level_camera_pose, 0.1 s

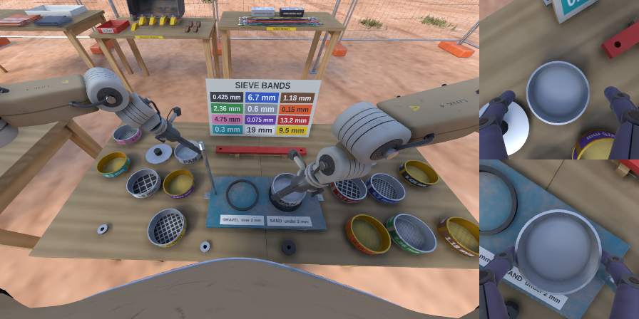R 163 471 231, -12 96 24, 88 -1 48, 101, tips 0 -61 146, 0 57 147. L -215 469 422, 21 92 34, 85 0 -52, 119, tips 0 69 146, 0 -67 147. Base. Camera 543, 0 80 59, 100 0 0
R541618308488596524588499548101t500500500i500500500 L446617355521592534585500448119t500500500i500500500 B500500500

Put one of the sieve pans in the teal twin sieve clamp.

R541618307487596524587500549086t500520501i500470499 L446617355521592534585500448120i500500499
